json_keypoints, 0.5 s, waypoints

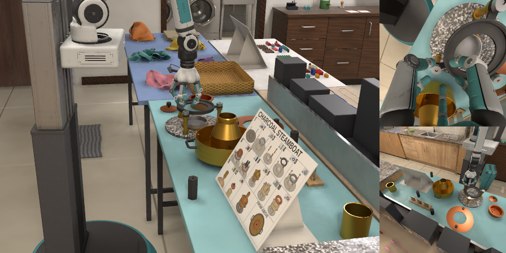R 423 126 155, 0 -1 -100, 99 -15 0, 58, tips 0 -37 147, 35 -11 146, 22 31 147, -22 30 146, -34 -11 146. Base. Camera 325 -1762 847, 5 92 -39, 100 -5 2
{"arm": {"points": [422.2, 127.4, 274.9, 384.0, 132.5, 154.8, 461.1, 120.5, 155.1], "thumb": [0.0, -36.9, 146.7], "index": [34.5, -11.3, 146.5], "middle": [21.7, 30.7, 146.8], "ring": [-21.6, 29.6, 146.3], "little": [-34.4, -11.0, 146.4]}, "base": [0.0, 0.0, 0.000]}

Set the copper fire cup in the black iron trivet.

{"arm": {"points": [456.6, 263.4, 278.6, 397.3, 270.0, 158.6, 515.7, 257.2, 158.5], "thumb": [0.0, -58.8, 146.7], "index": [55.8, -18.3, 146.6], "middle": [34.5, 48.3, 146.7], "ring": [-34.6, 48.0, 146.4], "little": [-55.6, -18.4, 146.6]}, "base": [-0.1, 0.2, 0.001]}
